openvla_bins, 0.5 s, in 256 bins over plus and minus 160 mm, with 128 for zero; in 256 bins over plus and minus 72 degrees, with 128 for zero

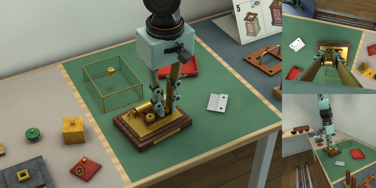R 66 30 1150, 4 76 65, -88 34 -34, 22. Camera 862, -4 -75 -66

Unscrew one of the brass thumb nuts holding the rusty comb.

128 128 128 127 105 108 47
